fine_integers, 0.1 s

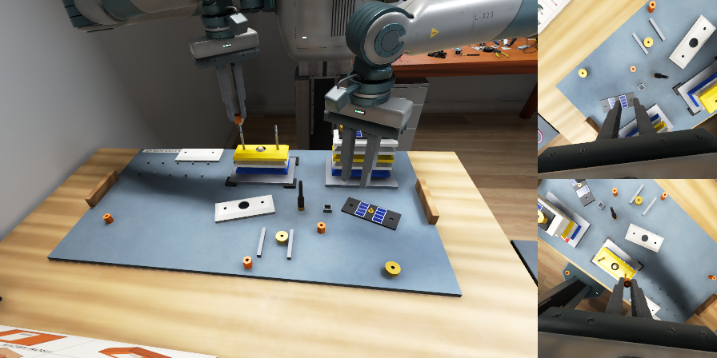R 482 -205 1054, 0 0 -100, 51 -86 0, 15. L 612 59 979, 0 -1 -100, -50 -87 0, 28. Base. Camera 1049 -15 1344, -75 -17 -64, -15 98 -9
48210,-20466,105436,30287,8261,42,1503,61155,5858,97906,30296,-8147,73,2807,0,0,0

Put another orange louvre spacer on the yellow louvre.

47176,-20669,105000,30333,8176,-86,915,61171,5881,97890,30304,-8148,92,2807,-1,2,-3
